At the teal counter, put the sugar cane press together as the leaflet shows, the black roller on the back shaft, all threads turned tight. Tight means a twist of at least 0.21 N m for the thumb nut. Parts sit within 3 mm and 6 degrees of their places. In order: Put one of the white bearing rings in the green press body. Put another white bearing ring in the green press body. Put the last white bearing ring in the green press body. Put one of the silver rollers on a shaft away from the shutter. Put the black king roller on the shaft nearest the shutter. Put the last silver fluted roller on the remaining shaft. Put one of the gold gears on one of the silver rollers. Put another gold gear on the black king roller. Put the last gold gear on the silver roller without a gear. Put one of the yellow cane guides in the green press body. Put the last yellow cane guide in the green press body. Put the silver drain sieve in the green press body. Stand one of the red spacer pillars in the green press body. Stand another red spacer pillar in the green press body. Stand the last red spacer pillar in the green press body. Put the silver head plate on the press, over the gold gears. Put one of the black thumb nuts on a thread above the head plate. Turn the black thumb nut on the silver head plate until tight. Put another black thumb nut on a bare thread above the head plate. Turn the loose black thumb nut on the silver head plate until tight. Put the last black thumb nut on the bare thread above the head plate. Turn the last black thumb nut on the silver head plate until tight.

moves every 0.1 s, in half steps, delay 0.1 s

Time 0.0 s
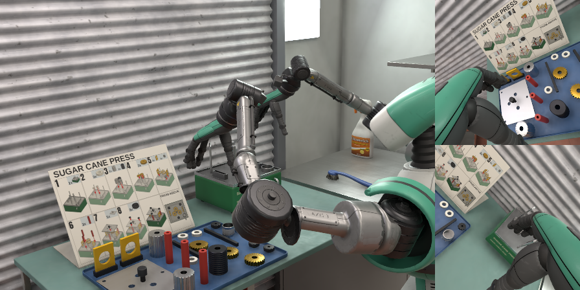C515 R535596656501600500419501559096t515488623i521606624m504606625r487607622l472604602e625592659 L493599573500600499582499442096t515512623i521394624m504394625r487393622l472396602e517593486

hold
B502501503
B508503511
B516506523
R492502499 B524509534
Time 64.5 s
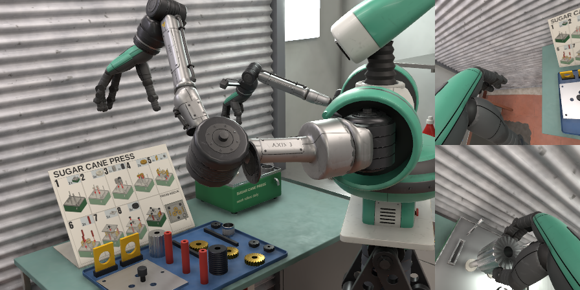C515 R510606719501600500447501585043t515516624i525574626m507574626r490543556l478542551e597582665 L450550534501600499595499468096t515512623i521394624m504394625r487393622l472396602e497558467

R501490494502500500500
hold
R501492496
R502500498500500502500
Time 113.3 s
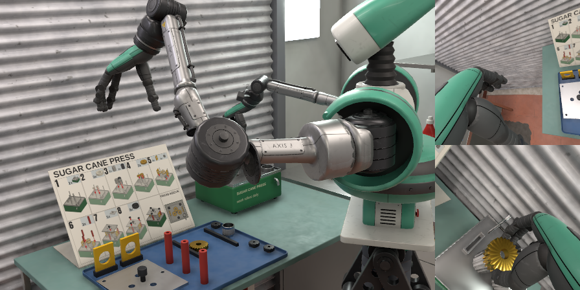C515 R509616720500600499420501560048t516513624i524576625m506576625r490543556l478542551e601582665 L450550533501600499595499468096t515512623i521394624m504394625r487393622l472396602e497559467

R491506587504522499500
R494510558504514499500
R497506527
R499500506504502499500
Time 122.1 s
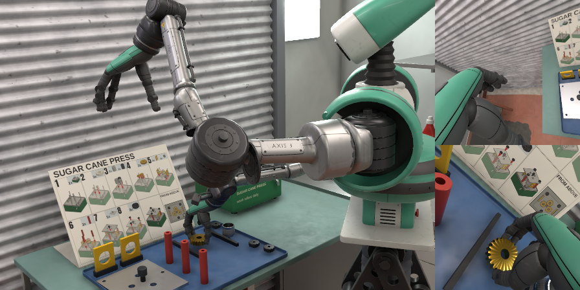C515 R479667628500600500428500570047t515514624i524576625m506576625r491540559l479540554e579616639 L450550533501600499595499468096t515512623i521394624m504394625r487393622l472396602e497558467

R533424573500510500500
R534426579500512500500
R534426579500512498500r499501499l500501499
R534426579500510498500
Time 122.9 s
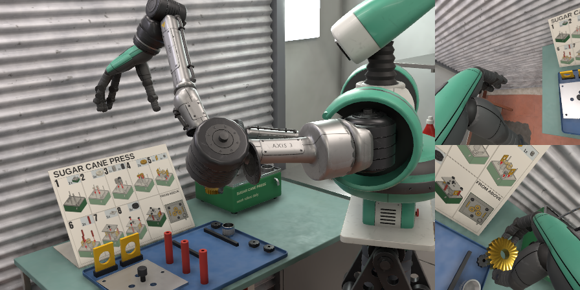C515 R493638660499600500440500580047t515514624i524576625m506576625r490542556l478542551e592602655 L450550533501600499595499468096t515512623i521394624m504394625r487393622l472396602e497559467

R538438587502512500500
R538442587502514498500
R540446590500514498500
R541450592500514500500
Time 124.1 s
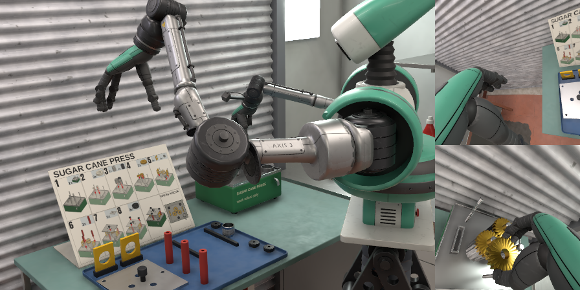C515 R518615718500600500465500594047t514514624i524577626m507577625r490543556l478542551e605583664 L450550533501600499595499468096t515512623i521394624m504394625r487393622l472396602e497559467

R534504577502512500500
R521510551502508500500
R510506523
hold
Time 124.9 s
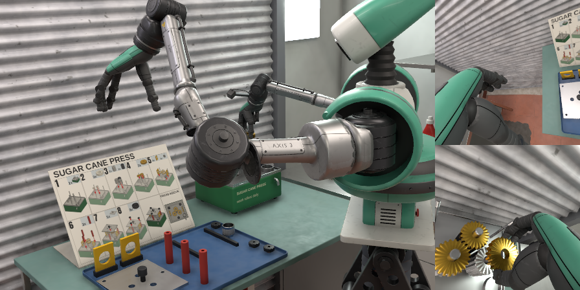C515 R523617730500600501471499596047t514514624i524576625m507577625r490543556l478542551e604583665 L450550533501600499595499468096t515512623i521394624m504394625r487393622l472396602e497558467

R500508498500500502500
R500516498499500504500
R500518498
R502514500
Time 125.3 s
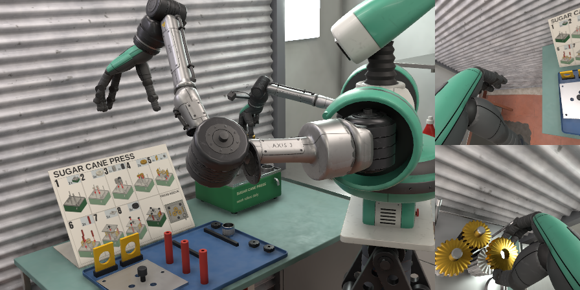C515 R523619730499600500471499596047t514514624i524577625m507577625r490543556l478542551e605584664 L450550533501600499595499468096t515512623i521394624m504394625r487393622l472396602e497558467

R502512498
R500512498
R500518500
R500526500t504527494
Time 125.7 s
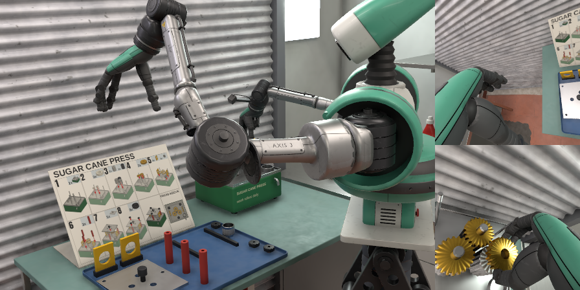C515 R523623730499600500471499596047t514514624i524577625m507577625r490543556l478542551e605585664 L450550533501600499595499468096t515512623i521394624m504394625r487393622l472396602e497558467

R500528500
R500526498
R500522498
R500516498
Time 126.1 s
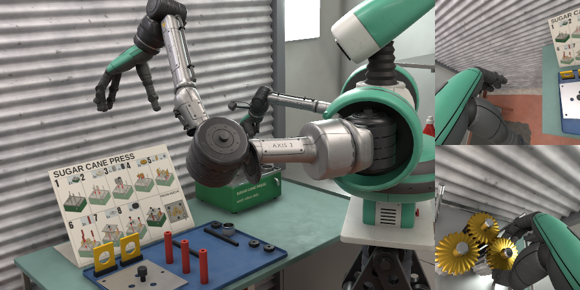C515 R523628730499600500471499596047t516514624i524577625m507577625r490543556l478542551e605586664 L450550533501600499595499468096t515512623i521394624m504394625r487393622l472396602e497558467

R500508500
hold
hold
hold
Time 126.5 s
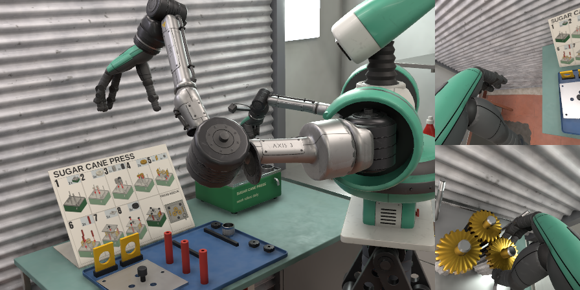C515 R523629730499600500471499596049t516514624i524577625m507577625r490543556l478542551e605587663 L450550533501600499595499468096t515512623i521394624m504394625r487393622l472396602e497558467

R500502500t501520497i499489498m500490498
Rt500507499i499496499m500497499
Rt500499500i500501500m500501500
Rt500499500i500501500m500501500
Rt500499500i500502500m500502500
Rt500498500i500502500m500502500
Rt500495500i500506500m500506500r500499501l500499501
Rt500494500i500506500m500507500r500499502
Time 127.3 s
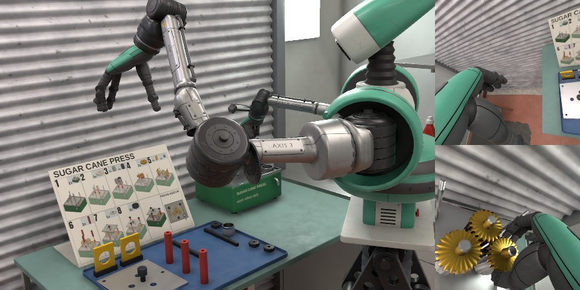C515 R523630730499600500471499596055t515510624i524581625m507581625r490543556l478542551e605587663 L450550533501600499595499468096t515512623i521394624m504394625r487393622l472396602e497559467

Rt500496500r500498506l501498505
Rt500499500r500499504l500499504
Rt500501500l500500504
R500498500r500498503l500499504
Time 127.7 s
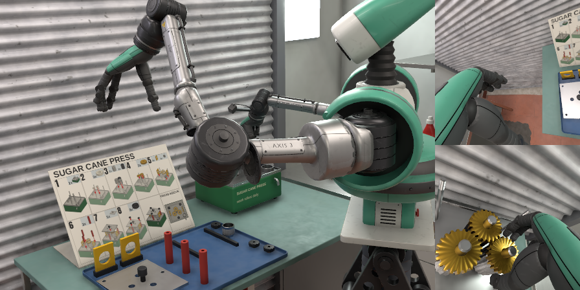C515 R523630730499600500471499596064t515507624i524585625m507586625r490541561l478540556e605587663 L450550533501600499595499468096t515512623i521394624m504394625r487393622l472396602e497558467

Rr500498503l501499504
R500496500r500499503
R500494500r500500502
R500478500
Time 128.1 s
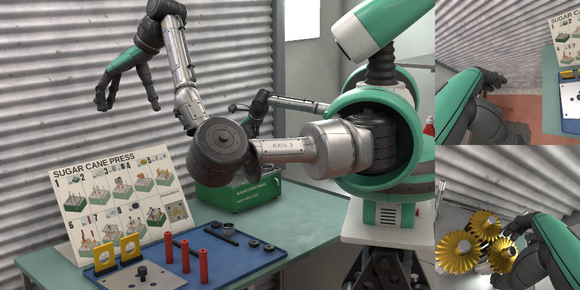C515 R523629730499600500471499596063t515508624i524585625m507586625r490539564l479539559e605587663 L450550533501600499595499468096t515512623i521394624m504394625r487393622l472396602e497558467

R500456500r500501501
R502426500r500501501
R502408498
R502398500
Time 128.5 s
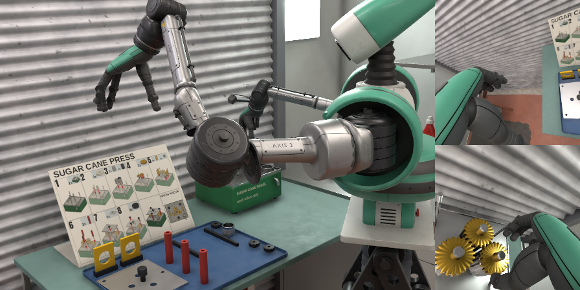C515 R523617730499600501471499596063t515508624i524585625m507586625r490540566l479539560e604583664 L450550533501600499595499468096t515512623i521394624m504394625r487393622l472396602e497558467

R500404500
R500422500
R500446500500500500500
R500472500
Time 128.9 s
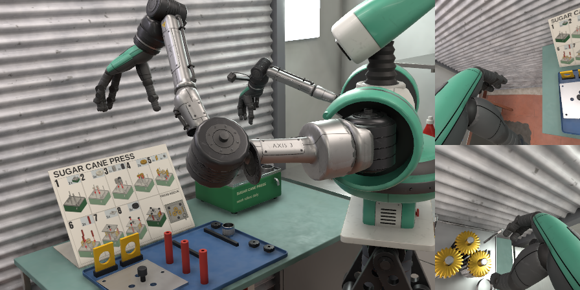C515 R523600730498600501471499596063t515508624i524585625m507586625r490540566l479539560e601580665 L450550533501600499595499468096t515512623i521394624m504394625r487393622l472396602e497558467

hold
hold
hold
B502503505
B507511518
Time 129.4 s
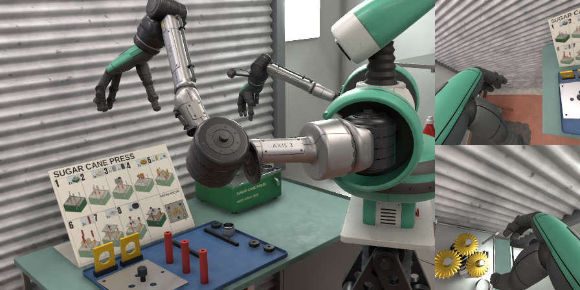C515 R522599729498600500471499596063t515508624i524585625m507586625r490540566l479539560e600580665 L450550532501600499595499468096t515512623i521394624m504394625r487393622l472396602e497559467

B514521536
B519530552
B522536561
B523537563
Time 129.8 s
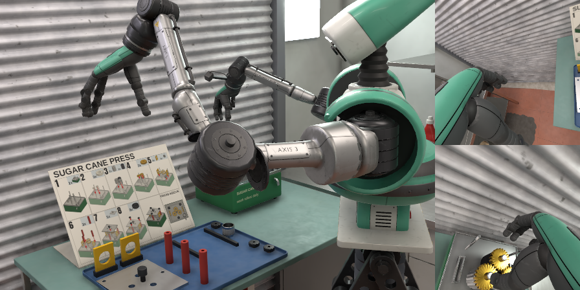C515 R488600712498600500458499591063t515508624i524585625m507586625r490540566l479539560e574580658 L443550507501600499598499481096t515512623i521394624m504394625r487393622l472396602e497558448

B521533556
B515524542
B508513523
hold
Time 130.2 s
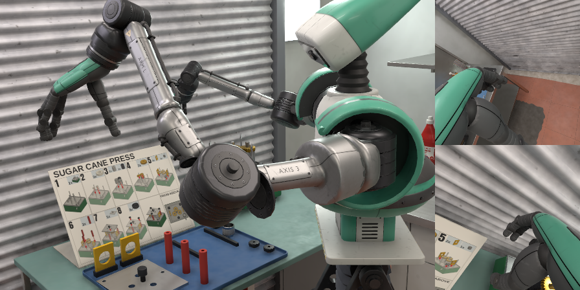C515 R458599688499600501448499585063t515508624i524585625m507586625r490540566l479539560e550580647 L437551479501600501600499493096t515512623i521394624m504394625r487393622l472396602e500559430

hold
hold
hold
hold
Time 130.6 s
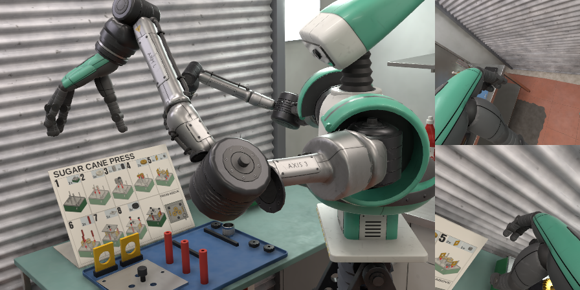C515 R459600691498600500448499585063t515508624i524585625m507586625r490540566l479539560e550580648 L439550483501600499600499493096t515512623i521394624m504394625r487393622l472396602e500559429

hold
hold
hold
hold
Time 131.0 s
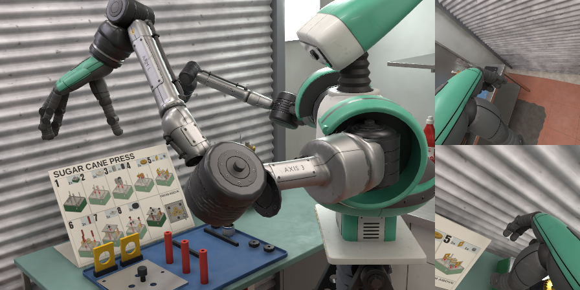C515 R458599689498600500448499585063t515508624i524585625m507586625r490540566l479539560e550580647 L438550481501600500600499493096t515512623i521394624m504394625r487393622l472396602e500558429

hold
R491490485t500501500m500499500
R484482464500498500500t500503500i500498500m500497500
R470494434500496500500t500505500i500497500
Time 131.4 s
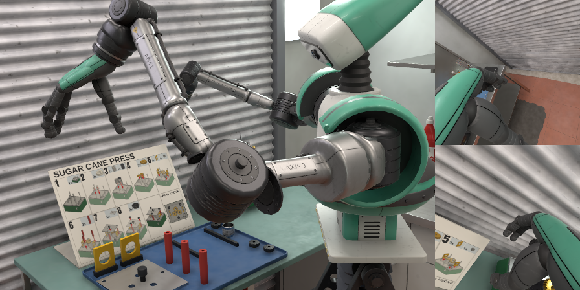C515 R457598687498600500447499585062t515508624i524585625m507585625r490540566l479539560e549580647 L438550481501600500600499493096t515512623i521394624m504394625r487393622l472396602e500558430

R460516414t500502500
R454532401500496498500t500504500i500498500m500498500
R453534397500494498500t500511499i499494500m500494499r500500498l500500498
R451536395t499500500i500499500m500499500r499500500l501500500
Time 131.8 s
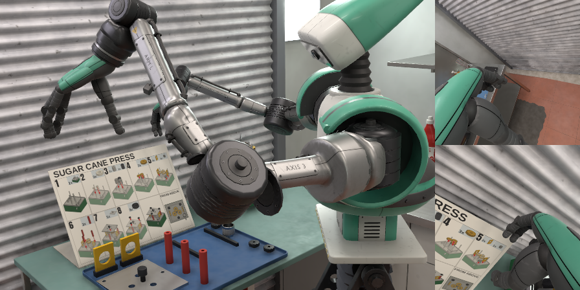C515 R449603668499600500445499583052t515514624i524581625m507582625r490540565l479539559e543585643 L438550481501600500600499493096t515512623i521394624m504394625r487393622l472396602e500558429

R453538395500494500500t500507500i500495500m500496500r500500499l500500499
R453540395500494500500t500499500i500498500r500500501l500500501
R453544397500494500500t500505500
R454548401500496500500t501512498i499494499m500494498r500500498l500501499
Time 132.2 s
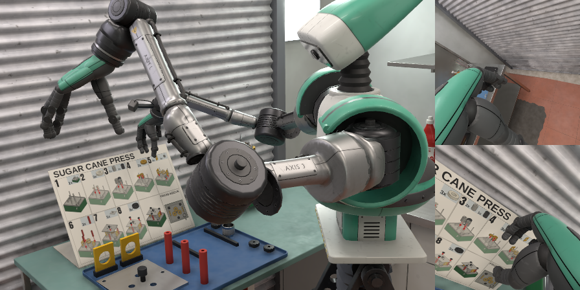C515 R439611647499600500442499581045t515518624i524577625m507578625r490540565l479539559e534591636 L438550481501600500600499493096t515512623i521394624m504394625r487393622l472396602e500558430

R454552403500496498500t500502500i500496500m500496500r500500501l500500501e458522459
R456554402500496498500t500503500m500497500r500500501l501500500
R457556404500494500500t499497501l500500501
R457562406t499500500i500499500
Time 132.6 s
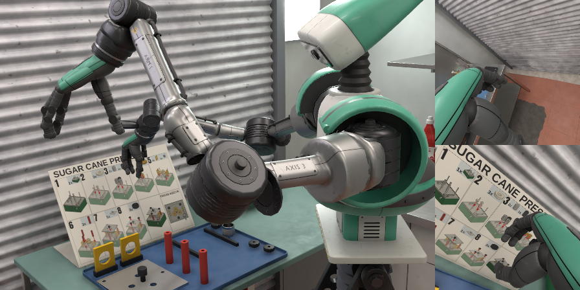C515 R430622627500600500439500579036t515523624i524573625m507574625r490540566l479539559e526596627 L438550481501600500600499493096t515512623i521394624m504394625r487393622l472396602e500559430

R457562406498496500500t500508498i500495499m500496499r500500498l500500498
R457564406498496500500t500502500i500496500m500496500r499500500l501500500
R459564408500494500500t501504500i500498500m500498500l501500500
R460566410t500497502m500500501r500500501l500500501
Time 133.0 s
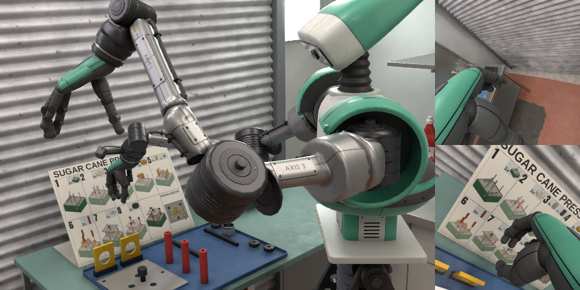C515 R421635609501600500437501577029t515526624i524570625m507570625r490540565l479539559e518600614 L438550481501600500600499493096t515512623i521394624m504394625r487393622l472396602e500559430

R460566412500496502500t500501501i500497501m500496501
R466566425500496502500i500496500
R473560442t500506498i500497499m500497499
R486540468500498500500t500501500i500499500m500498500
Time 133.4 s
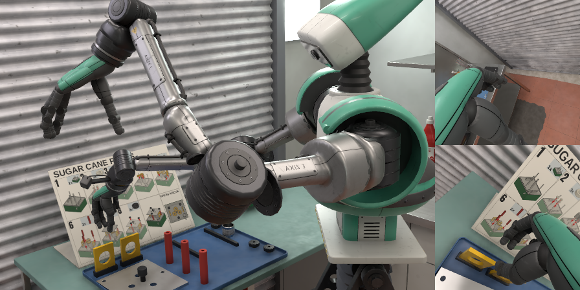C515 R415647594500600500435500576025t515527625i524567625m507567626r490540566l478539559e513602604 L438550481501600500600499493096t515512623i521394624m504394625r487393622l472396602e500559430

hold
hold
hold
hold
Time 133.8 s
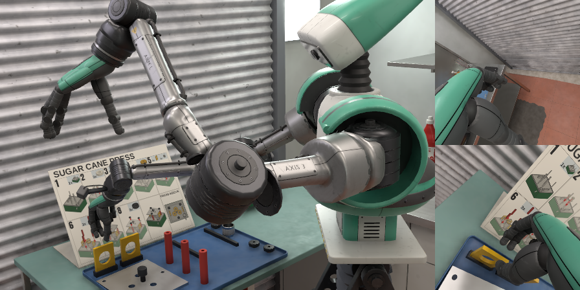C515 R414650592500600500434500575024t515527625i524567626m507566626r490540566l478539559e512602599 L438550481501600500600499493096t515512623i521394624m504394625r487393622l472396602e500559430

hold
R496518501
R494536503t500503500i500496500m500496500
R494544503t500505500i500494500m500494500
